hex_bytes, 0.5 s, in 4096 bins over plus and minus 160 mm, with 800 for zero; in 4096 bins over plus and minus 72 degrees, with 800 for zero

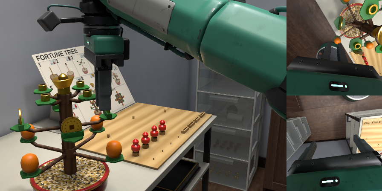R 390 88 1368, 0 100 0, -42 0 -91, 110. L -74 172 553, -3 100 -1, -33 0 94, 18. Base. Camera 431, 0 28 96, 100 1 0

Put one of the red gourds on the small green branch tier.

7FE7FE802800800800000432B319C280485F82BD6D800800800
